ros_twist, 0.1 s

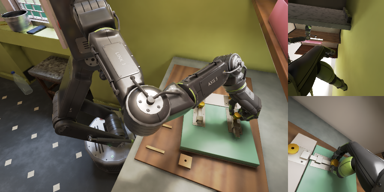R 437 -522 884, 0 1 -100, 65 -76 -1, 19, tips 15 29 124, 24 62 125, 6 64 125, -10 42 57, -22 42 51. L 227 188 798, 62 28 73, -45 89 3, 96, tips 15 12 123, 21 -106 124, 4 -106 125, -13 -107 122, -28 -104 102. Base. Camera -2 -711 1344, 24 65 -72, 92 -38 -3

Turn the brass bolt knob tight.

right_twist: {linear: {x: 0.005, y: 0.000, z: -0.002}, angular: {x: -0.02, y: -0.03, z: -1.98}}
right_gripper: {position: 0.004}
right_thumb: {thumb_x: 0.000, thumb_y: 0.019, thumb_z: -0.010}
right_index: {index_x: 0.000, index_y: 0.000, index_z: 0.000}
right_middle: {middle_x: 0.000, middle_y: 0.000, middle_z: 0.000}
right_ring: {ring_x: 0.000, ring_y: 0.000, ring_z: 0.000}
right_little: {little_x: 0.000, little_y: 0.000, little_z: 0.000}
left_twist: {linear: {x: 0.000, y: 0.000, z: 0.000}, angular: {x: 0.00, y: 0.00, z: 0.00}}
left_gripper: {position: 0.096}
left_thumb: {thumb_x: 0.000, thumb_y: 0.000, thumb_z: 0.000}
left_index: {index_x: 0.000, index_y: 0.000, index_z: 0.000}
left_middle: {middle_x: 0.000, middle_y: 0.000, middle_z: 0.000}
left_ring: {ring_x: 0.000, ring_y: 0.000, ring_z: 0.000}
left_little: {little_x: 0.000, little_y: 0.000, little_z: 0.000}
cmd_vel: {linear: {x: 0.000, y: 0.000}, angular: {z: 0.00}}
